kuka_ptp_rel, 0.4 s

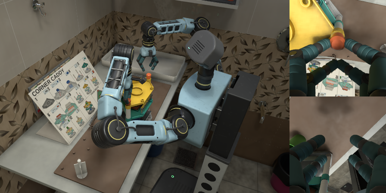R joints 136 42 -112 105 -56 92 8, 417 -156 209, 0 0 -100, -65 -76 0, 37, tips 19 -27 131, 19 26 131, -19 26 131, -19 -27 131. L joints 131 59 -87 120 128 -109 -2, 324 203 264, 3 -1 -100, -34 94 -2, 17, tips 19 16 130, 19 -17 130, -19 -5 127, -19 5 127. Torso joints 612. Base. Camera -134 835 904, 38 -68 -63, -85 -52 4

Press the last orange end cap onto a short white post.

R: PTP_REL {A1 -0.14, A2 -0.20, A3 -0.03, A4 -0.32, A5 -0.01, A6 0.01, A7 -0.14}
R: GRIP(37.2)
L: PTP_REL {A1 -1.38, A2 0.91, A3 -0.54, A4 1.75, A5 -1.39, A6 1.40, A7 -0.02}
L: GRIP(2.2)
